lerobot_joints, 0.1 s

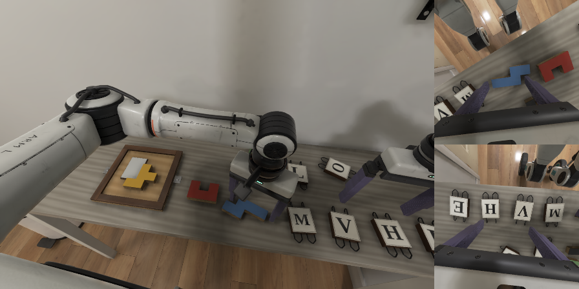R joints 101 63 -108 110 -88 81 -134, 427 -308 833, 0 0 -100, 0 100 0, 128. L joints 78 10 -89 99 78 -90 72, 375 -25 790, 0 0 -100, 29 96 0, 101. Torso joints 292. Base. Camera 147 18 1260, 66 15 -74, 23 -97 0
{"right_j1.pos": 100.8, "right_j2.pos": 62.7, "right_j3.pos": -107.8, "right_j4.pos": 109.8, "right_j5.pos": -88.1, "right_j6.pos": 80.6, "right_j7.pos": -133.8, "right_grip.pos": 100, "left_j1.pos": 77.7, "left_j2.pos": 9.9, "left_j3.pos": -89.4, "left_j4.pos": 99.3, "left_j5.pos": 77.9, "left_j6.pos": -90.5, "left_j7.pos": 72.3, "left_grip.pos": 79, "t1.pos": 291.9, "forward.pos": 0.0, "left.pos": 0.0, "turn_left.pos": 0.0}

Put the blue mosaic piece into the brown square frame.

{"right_j1.pos": 100.8, "right_j2.pos": 62.7, "right_j3.pos": -107.8, "right_j4.pos": 109.8, "right_j5.pos": -88.1, "right_j6.pos": 80.7, "right_j7.pos": -133.8, "right_grip.pos": 100, "left_j1.pos": 76.9, "left_j2.pos": 9.9, "left_j3.pos": -90.0, "left_j4.pos": 98.9, "left_j5.pos": 77.0, "left_j6.pos": -89.8, "left_j7.pos": 72.1, "left_grip.pos": 79, "t1.pos": 291.9, "forward.pos": -0.2, "left.pos": 0.0, "turn_left.pos": 0.0}
